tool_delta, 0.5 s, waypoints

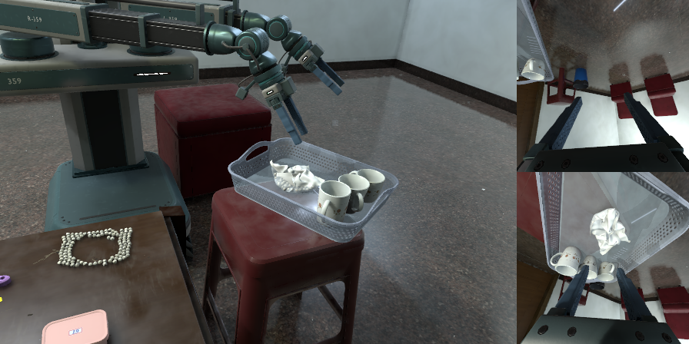R 122 371 842, 53 83 -19, 33 0 94, 52. L 252 317 1081, 77 60 -21, 26 0 96, 80. Camera 584, 3 50 87, 100 -6 0

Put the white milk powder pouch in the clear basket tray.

R499500498500500500500 L498500499500501500500
